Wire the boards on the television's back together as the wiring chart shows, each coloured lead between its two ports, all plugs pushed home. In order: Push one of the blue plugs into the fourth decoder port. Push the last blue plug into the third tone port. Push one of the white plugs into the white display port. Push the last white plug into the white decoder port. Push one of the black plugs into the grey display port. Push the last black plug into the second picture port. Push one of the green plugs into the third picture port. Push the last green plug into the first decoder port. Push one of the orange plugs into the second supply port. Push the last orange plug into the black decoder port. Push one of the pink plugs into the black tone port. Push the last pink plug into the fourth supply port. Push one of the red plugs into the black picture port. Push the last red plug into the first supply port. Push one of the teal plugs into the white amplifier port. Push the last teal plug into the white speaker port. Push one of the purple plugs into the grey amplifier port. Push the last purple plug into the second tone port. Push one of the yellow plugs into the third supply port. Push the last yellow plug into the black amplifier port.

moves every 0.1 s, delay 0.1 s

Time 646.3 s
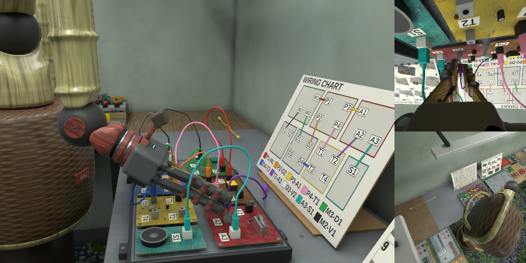C516 R508571389586550499502498600010e437432403

R499503501
R499505501
R499506501
R500506501
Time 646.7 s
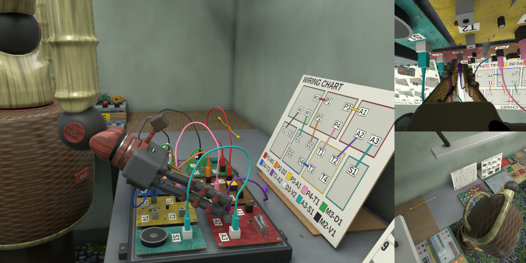C516 R508573389587550499502499600010e437434402

R499506501
R499507501
R499508501
Re509504492
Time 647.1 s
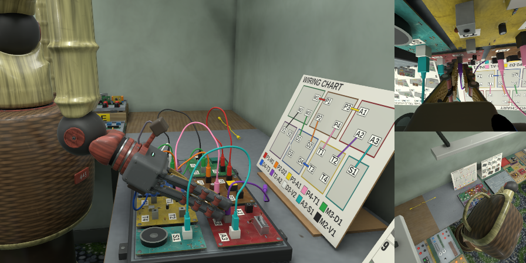C516 R508574389587549499502499600010e438436401

Re508502493
hold
hold
hold
